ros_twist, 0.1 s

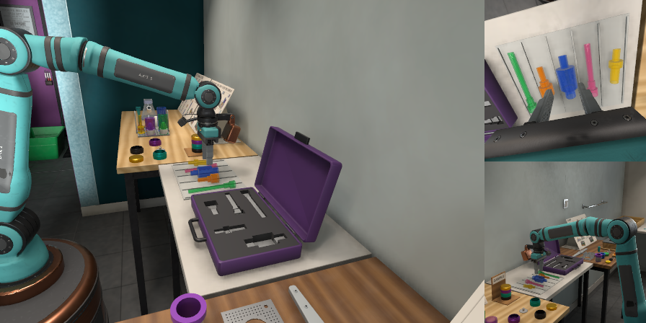R 631 -357 78, -1 0 -100, 38 92 -1, 48. Camera 43 -1137 452, 65 67 -37, 72 -69 4

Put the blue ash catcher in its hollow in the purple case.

twist: {linear: {x: 0.000, y: 0.000, z: 0.000}, angular: {x: 0.00, y: 0.00, z: 0.00}}
gripper: {position: 0.048}
